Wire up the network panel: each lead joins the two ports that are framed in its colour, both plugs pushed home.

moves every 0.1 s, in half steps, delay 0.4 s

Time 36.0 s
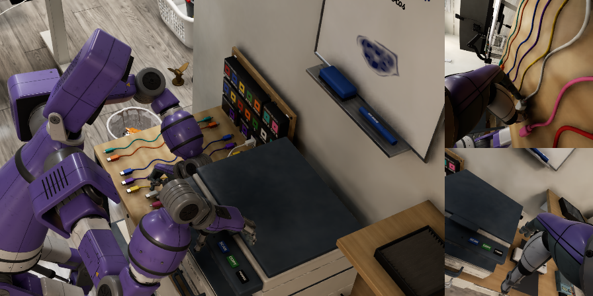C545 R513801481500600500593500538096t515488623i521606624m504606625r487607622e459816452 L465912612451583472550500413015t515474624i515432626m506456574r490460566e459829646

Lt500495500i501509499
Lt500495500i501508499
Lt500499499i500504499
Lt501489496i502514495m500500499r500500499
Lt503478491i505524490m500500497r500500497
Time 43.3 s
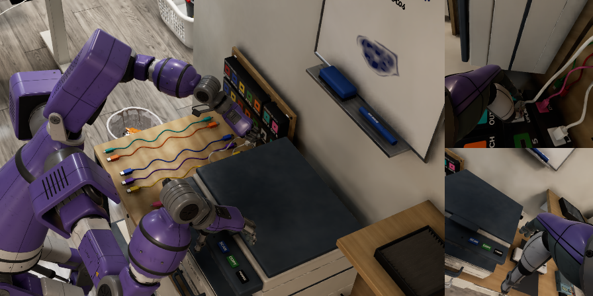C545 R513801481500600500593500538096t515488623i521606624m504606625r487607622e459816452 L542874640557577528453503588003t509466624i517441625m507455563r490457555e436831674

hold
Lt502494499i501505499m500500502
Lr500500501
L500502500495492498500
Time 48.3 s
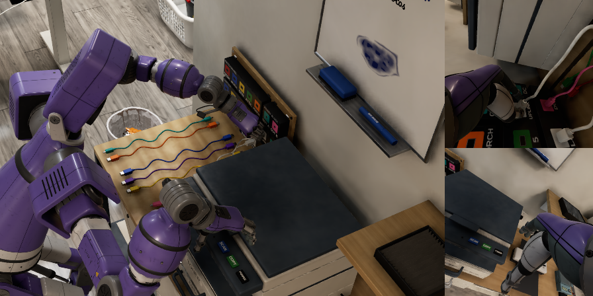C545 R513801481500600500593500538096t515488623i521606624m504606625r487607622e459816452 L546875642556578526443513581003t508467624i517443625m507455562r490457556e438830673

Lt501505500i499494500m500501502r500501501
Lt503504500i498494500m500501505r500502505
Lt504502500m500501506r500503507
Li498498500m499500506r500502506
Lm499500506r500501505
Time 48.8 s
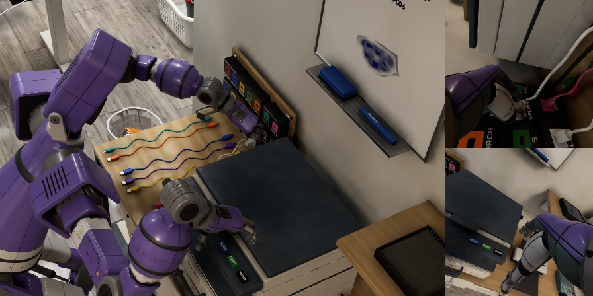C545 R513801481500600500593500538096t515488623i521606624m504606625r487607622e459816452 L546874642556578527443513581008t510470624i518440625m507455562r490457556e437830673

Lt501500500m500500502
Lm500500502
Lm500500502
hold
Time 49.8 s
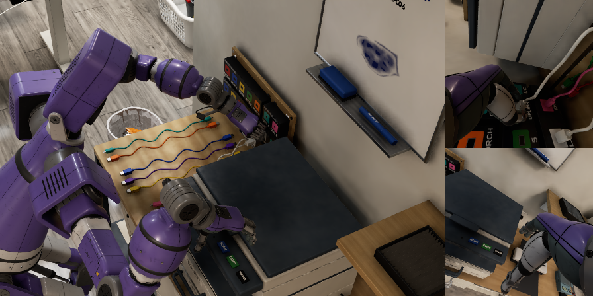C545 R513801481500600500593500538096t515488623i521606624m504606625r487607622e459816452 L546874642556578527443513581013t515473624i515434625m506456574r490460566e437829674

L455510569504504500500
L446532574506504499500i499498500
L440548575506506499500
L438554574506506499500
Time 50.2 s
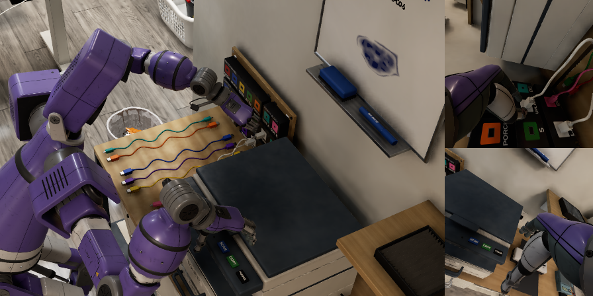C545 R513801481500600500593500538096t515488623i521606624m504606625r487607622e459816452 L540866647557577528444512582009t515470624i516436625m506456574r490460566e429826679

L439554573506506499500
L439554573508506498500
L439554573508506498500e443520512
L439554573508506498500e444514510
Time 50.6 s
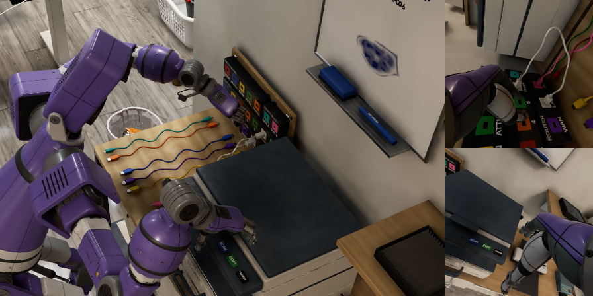C545 R513801481500600500593500538096t515488623i521606624m504606625r487607622e459816452 L530872660558576529447509584013t515473624i515433625m506456574r490460566e419828684

L438554576506506499500e448520505
L438554576506504499500
L441554572506504499500
L452554562506504499500
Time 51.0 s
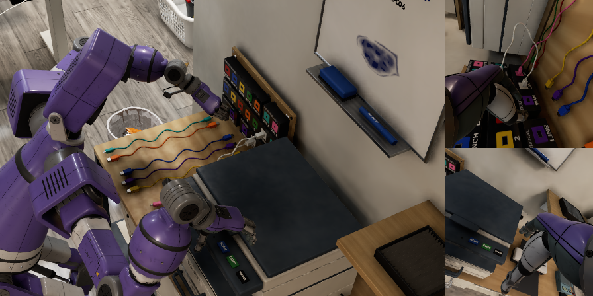C545 R513801481500600500593500538096t515488623i521606624m504606625r487607622e459816452 L515884677561574530451505587013t515473624i515433625m506456574r490460566e403834688

L463554554504504500500
L483552536
L499548519
L504528507
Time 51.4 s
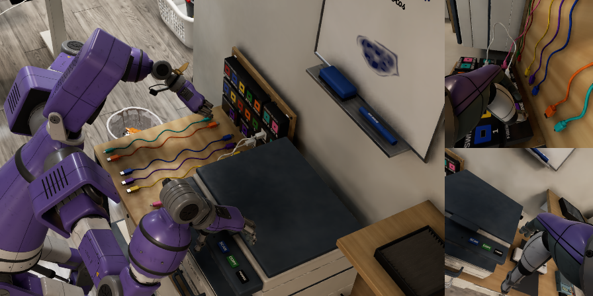C545 R513801481500600500593500538096t515488623i521606624m504606625r487607622e460816452 L503895692562572531454502589013t515473624i515433625m506456574r490460566e394839688

L502512504
hold
hold
L511510503
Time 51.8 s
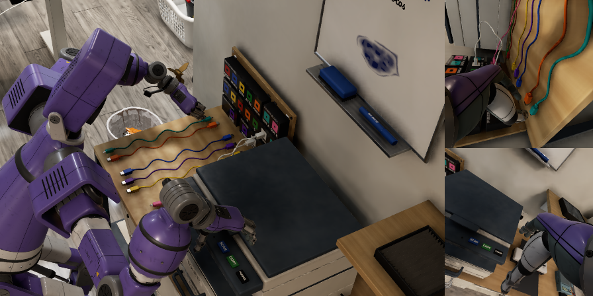C545 R513801481500600500593500538096t515488623i521606624m504606625r487607622e459816452 L500905699563571531455501589013t515473624i515433625m506456574r490460566e395844686

L520518508502502499500
L520522508
L511522508
L506520503
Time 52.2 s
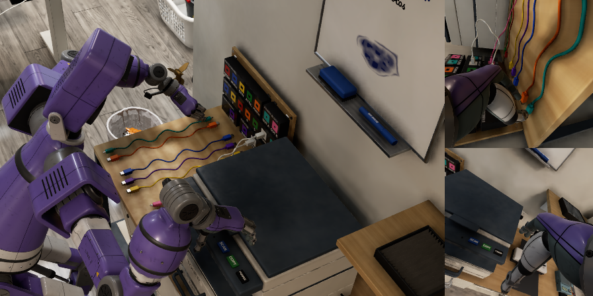C545 R513801481500600500593500538096t515488623i521606624m504606625r487607622e460816453 L500906699563571531455500589013t515473624i515433625m506456574r490460566e396845685

L505518502e514506497
L503512501
hold
hold
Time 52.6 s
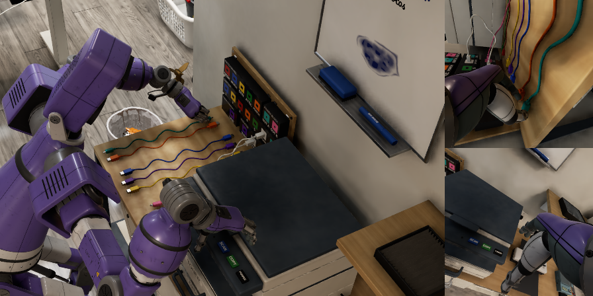C545 R513801481500600500593500538096t515488623i521606624m504606625r487607622e460816452 L503911701563571531456500590013t515473624i515433625m506456574r490460566e401849683

Lt500497500i500503500
Lt500495500i500505500
Lt500495500i500505500
Lt501495500i501506500
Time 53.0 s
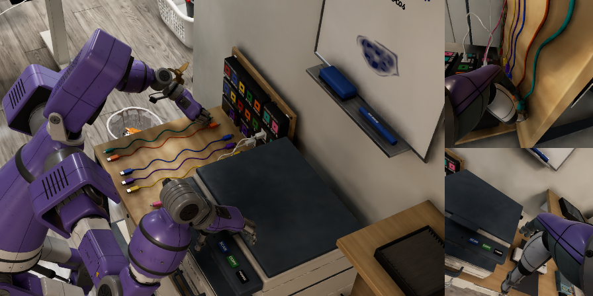C545 R513801481500600500593500538096t515488623i521606624m504606625r487607622e459816452 L504913701563571531456500590014t515474624i515433625m506456574r490460566e402849683

Lt501496500i501506500
Lt500496500i501507500
Lt500496500i501507500
Lt500496499i501507498
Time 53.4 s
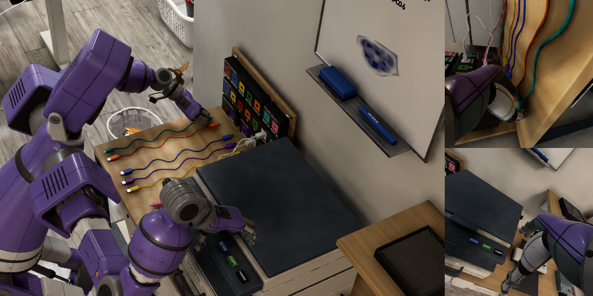C545 R513801481500600500593500538096t515488623i521606624m504606625r487607622e459816452 L504913701563571531456500590008t515469624i515437626m506456574r490460566e402849683

Lt502485495i503517493m500500498r500499498
Lt503475489i505526487m500500497r500500497
Lt503472488i505528486m500500497r500500497
Lt503472488i506529486m500500497r500500497
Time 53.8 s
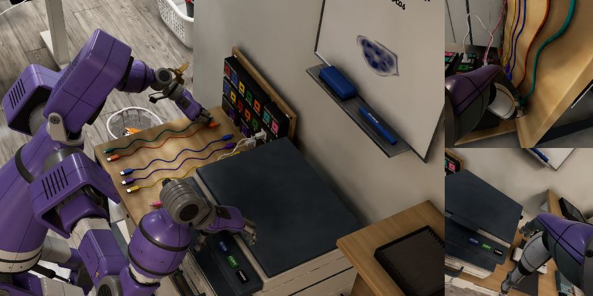C545 R513801481500600500593500538096t515488623i521606624m504606625r487607622e459816452 L504913701563571531456500590002t515466625i515441627m506456574r490460566e402849683

Lt503473488m500500497r500500497
Lm500500497r500500497
Lt504473488m500500497r500500497
L500498500
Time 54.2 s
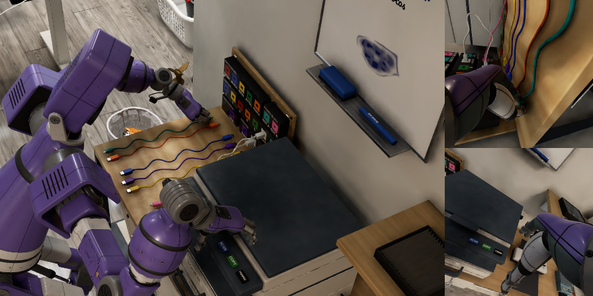C545 R513801481500600500593500538096t515488623i521606624m504606625r487607622e459816452 L504913701564571531456500590000t515464624i516443626m506456571r490460564e402849683

L498480492m500500497r500499497
L499460478t503476490i505526488m500500497
L511446460t502484495i503518493m500500497r500499498
L526442443t502488496i503515495m500499498r500499499
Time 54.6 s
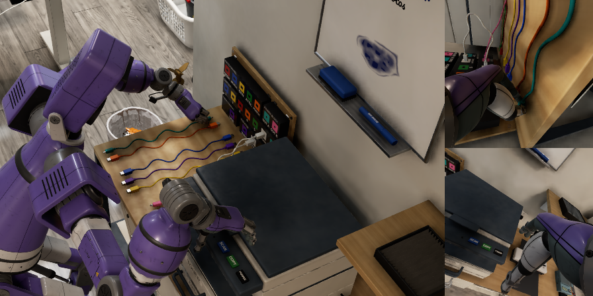C545 R513801481500600500593500538096t515488623i521606624m504606625r487607622e459816452 L504913701563571531456500590000t515464624i516443626m506456568r490460560e402849683

L538434430m500499498r500499499
L542430421r500499499e519452510
L541430419
L544426417
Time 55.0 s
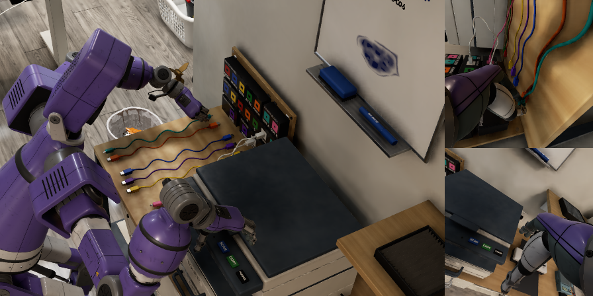C545 R513801481500600500593500538096t515488623i521606624m504606625r487607622e459816452 L504906697563571532456500590000t515464624i516442626m507456564r490459557e399845685

L542430421498498501500
L544428420
L543428418
L541430419e551462489
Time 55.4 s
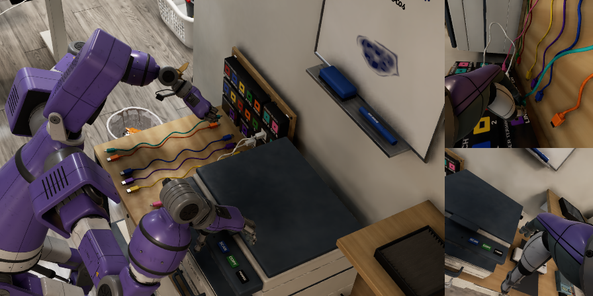C545 R513801481500600500593500538096t515488623i521606624m504606625r487607622e459816452 L514890679563571532456499590001t515465624i517442626m507455562r490457555e404834687

L543428418
L542430421500498500500
L543428418t503487496
L541432424
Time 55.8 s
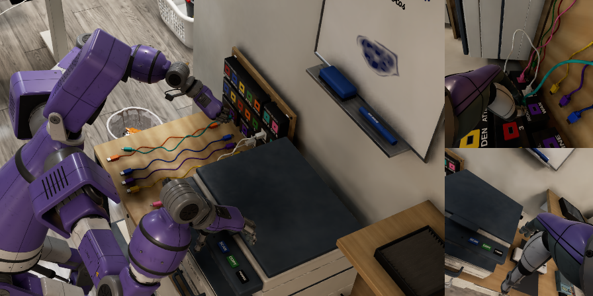C545 R513801481500600500593500538096t515488623i521606624m504606625r487607622e459816452 L523875663563571532455500589001t515465624i517443626m507455562r490457555e414826686

L539440434
L537456451
L538480478499500498500
L539500497
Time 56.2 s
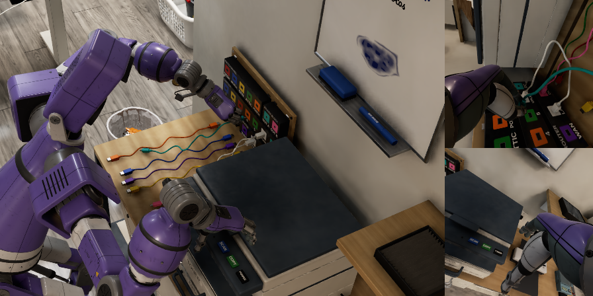C545 R513801481500600500593500538096t515488623i521606624m504606625r487607622e459816452 L530863648563571533454499589001t515465624i517443626m507455562r490457555e423822683

L525508505t503485495i501515494
Lt503486496i501514495
hold
hold
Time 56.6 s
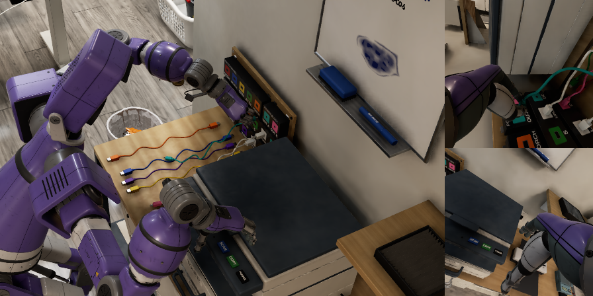C545 R513801481500600500593500538096t515488623i521606624m504606625r487607622e459816452 L538853638563571533454500589001t516465624i517443626m507455562r490457555e433818677

Lt501486495
hold
hold
hold
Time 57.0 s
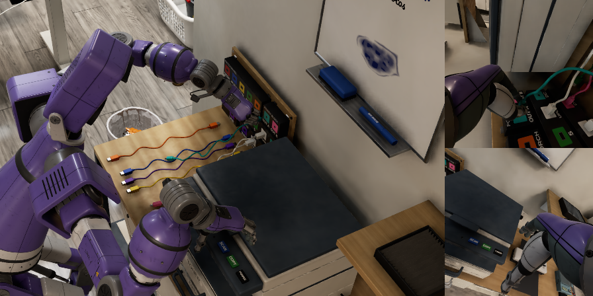C545 R513801481500600500593500538096t515488623i521606624m504606625r487607622e459816452 L542854638563570532454500589001t517465625i516443626m507455562r490457555e435819676

L508502502
L514504504e510494493
L514504506
L512500505
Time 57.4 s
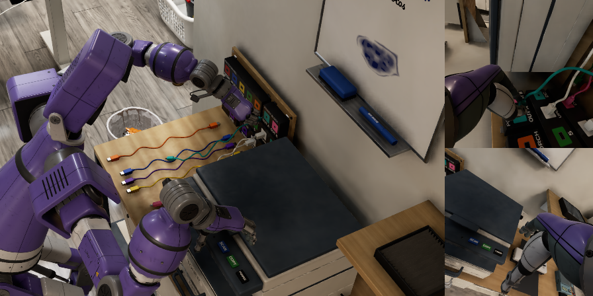C545 R513801481500600500593500538096t515488623i521606624m504606625r487607622e459816452 L542854638563570532454500589001t517465624i516443626m507455562r490457555e435819676

L509500504500502500500
L509498504500504500500
L508500507500508500500
L509500509500510500500t500485495i502516494
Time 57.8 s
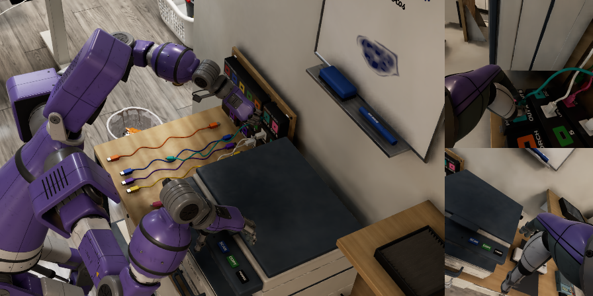C545 R513801481500600500593500538096t515488623i521606624m504606625r487607622e460816452 L544855639563570532454500589001t517465624i516443626m507455562r490457555e437819674

Lt500483494i503519493
Lt500480493i504521491
Lt500477491i505524489
Lt500475490i505526488
